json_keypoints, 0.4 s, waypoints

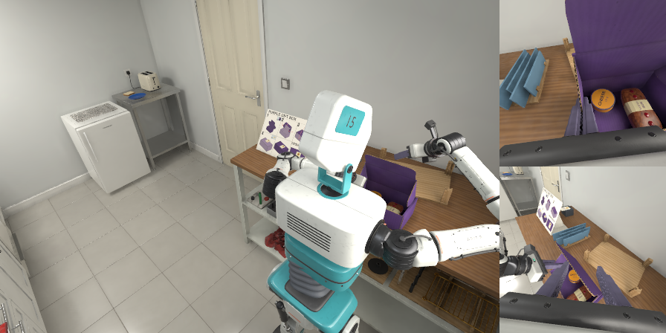R 522 -73 370, 49 59 -65, 75 -66 -2, 66. L 529 104 138, 75 1 -67, 1 -100 0, 2. Base. Camera -594 -358 1034, 55 63 -56, 71 -70 -9
{"right": {"points": [463.6, -142.9, 447.2, 489.7, -44.3, 370.7, 554.8, -100.8, 368.6]}, "left": {"points": [439.3, 103.3, 217.7, 529.0, 93.2, 137.9, 528.7, 115.5, 137.8]}, "base": [0.0, 0.0, 0.000]}

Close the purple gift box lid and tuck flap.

{"right": {"points": [523.9, -156.0, 441.1, 517.7, -51.1, 366.3, 603.8, -89.5, 364.8]}, "left": {"points": [439.7, 103.1, 217.3, 529.2, 94.1, 137.2, 529.0, 114.3, 137.1]}}
